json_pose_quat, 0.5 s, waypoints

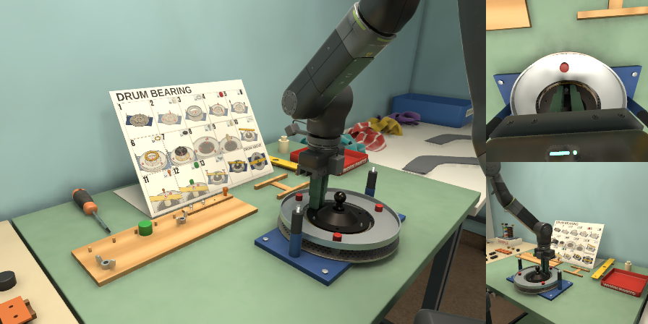R 338 -354 902, 0 1 -100, -47 -88 -1, 12. Base. Camera 320 348 1239, 24 -91 -34, -96 -27 2
{"arm": {"position": [0.338, -0.354, 0.902], "rotation": [0.003, -0.970, 0.244, 0.000], "gripper": 0.012}, "base": [0.000, 0.000, 0.000]}

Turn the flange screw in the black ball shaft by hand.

{"arm": {"position": [0.338, -0.354, 0.906], "rotation": [0.001, -0.971, -0.239, 0.001]}}
